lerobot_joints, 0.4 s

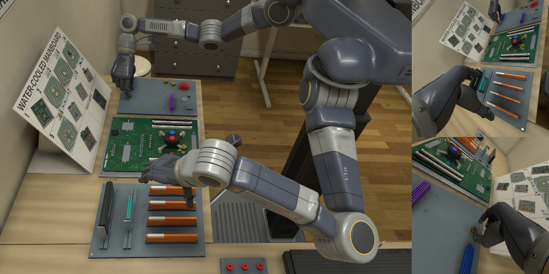R joints 32 55 -41 43 70 -87 -87, 580 -249 38, 0 0 -100, 17 98 0, 15, tips 15 25 124, 15 68 125, 6 43 74, -10 40 66, -21 39 60. L joints 87 62 -73 108 86 -81 -30, 413 309 192, 0 0 -100, -71 70 0, 96, tips 15 12 123, 21 -106 124, 4 -106 125, -13 -107 122, -28 -104 102. Torso joints 608. Base. Camera 424 746 825, -12 -69 -72, -99 6 10
{"right_j1.pos": 32.0, "right_j2.pos": 54.5, "right_j3.pos": -41.5, "right_j4.pos": 42.5, "right_j5.pos": 69.6, "right_j6.pos": -86.6, "right_j7.pos": -86.8, "right_grip.pos": 16, "right_thumb_x.pos": 15.1, "right_thumb_y.pos": 25.5, "right_thumb_z.pos": 124.1, "right_index_x.pos": 15.1, "right_index_y.pos": 68.4, "right_index_z.pos": 125.4, "right_middle_x.pos": 6.5, "right_middle_y.pos": 43.2, "right_middle_z.pos": 74.5, "right_ring_x.pos": -9.8, "right_ring_y.pos": 39.9, "right_ring_z.pos": 65.8, "right_little_x.pos": -21.3, "right_little_y.pos": 38.8, "right_little_z.pos": 59.5, "left_j1.pos": 86.5, "left_j2.pos": 62.0, "left_j3.pos": -72.6, "left_j4.pos": 107.6, "left_j5.pos": 85.7, "left_j6.pos": -81.3, "left_j7.pos": -30.4, "left_grip.pos": 100, "left_thumb_x.pos": 15.0, "left_thumb_y.pos": 12.0, "left_thumb_z.pos": 123.1, "left_index_x.pos": 21.1, "left_index_y.pos": -105.7, "left_index_z.pos": 124.2, "left_middle_x.pos": 4.0, "left_middle_y.pos": -106.2, "left_middle_z.pos": 125.3, "left_ring_x.pos": -12.6, "left_ring_y.pos": -106.9, "left_ring_z.pos": 121.5, "left_little_x.pos": -28.2, "left_little_y.pos": -104.4, "left_little_z.pos": 102.2, "t1.pos": 608.4, "forward.pos": 0.0, "left.pos": 0.0, "turn_left.pos": 0.0}

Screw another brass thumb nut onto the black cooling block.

{"right_j1.pos": 31.7, "right_j2.pos": 54.2, "right_j3.pos": -41.4, "right_j4.pos": 41.2, "right_j5.pos": 69.4, "right_j6.pos": -85.6, "right_j7.pos": -87.9, "right_grip.pos": 16, "right_thumb_x.pos": 15.0, "right_thumb_y.pos": 25.7, "right_thumb_z.pos": 124.0, "right_index_x.pos": 15.0, "right_index_y.pos": 67.9, "right_index_z.pos": 125.5, "right_middle_x.pos": 6.4, "right_middle_y.pos": 43.2, "right_middle_z.pos": 74.2, "right_ring_x.pos": -9.8, "right_ring_y.pos": 39.8, "right_ring_z.pos": 65.8, "right_little_x.pos": -20.7, "right_little_y.pos": 38.9, "right_little_z.pos": 58.9, "left_j1.pos": 86.5, "left_j2.pos": 62.0, "left_j3.pos": -72.6, "left_j4.pos": 107.6, "left_j5.pos": 85.7, "left_j6.pos": -81.3, "left_j7.pos": -30.4, "left_grip.pos": 100, "left_thumb_x.pos": 15.0, "left_thumb_y.pos": 12.0, "left_thumb_z.pos": 123.1, "left_index_x.pos": 21.1, "left_index_y.pos": -105.7, "left_index_z.pos": 124.2, "left_middle_x.pos": 4.0, "left_middle_y.pos": -106.2, "left_middle_z.pos": 125.3, "left_ring_x.pos": -12.6, "left_ring_y.pos": -106.9, "left_ring_z.pos": 121.5, "left_little_x.pos": -28.2, "left_little_y.pos": -104.4, "left_little_z.pos": 102.2, "t1.pos": 608.3, "forward.pos": -0.1, "left.pos": 0.1, "turn_left.pos": 0.0}
